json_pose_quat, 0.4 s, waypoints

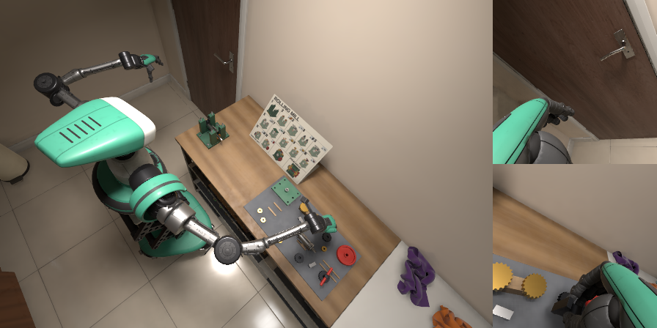R 514 -669 146, -3 -6 -100, 93 -37 -1, 11, tips 15 35 124, 21 60 126, 3 61 125, -12 85 124, -27 92 108. L 384 485 258, 18 11 -98, -85 -48 -21, 96, tips 15 12 123, 21 -106 124, 4 -106 125, -13 -107 122, -28 -104 102. Base. Camera 46 -585 1187, 35 31 -88, 76 -64 7
{"right": {"position": [0.514, -0.669, 0.146], "rotation": [0.017, 0.827, 0.561, -0.030], "gripper": 0.011, "thumb": [0.015, 0.035, 0.124], "index": [0.021, 0.060, 0.126], "middle": [0.003, 0.061, 0.125], "ring": [-0.012, 0.085, 0.124], "little": [-0.027, 0.092, 0.108]}, "left": {"position": [0.384, 0.485, 0.258], "rotation": [0.093, -0.859, 0.501, -0.050], "gripper": 0.096, "thumb": [0.015, 0.012, 0.123], "index": [0.021, -0.106, 0.124], "middle": [0.004, -0.106, 0.125], "ring": [-0.013, -0.107, 0.122], "little": [-0.028, -0.104, 0.102]}, "base": [0.000, 0.000, 0.000]}

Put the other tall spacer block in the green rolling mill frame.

{"right": {"position": [0.509, -0.584, 0.199], "rotation": [0.008, 0.750, 0.660, -0.041], "gripper": 0.000, "thumb": [0.017, 0.048, 0.120], "index": [0.021, 0.052, 0.124], "middle": [0.004, 0.057, 0.123], "ring": [-0.012, 0.089, 0.124], "little": [-0.027, 0.096, 0.106]}}
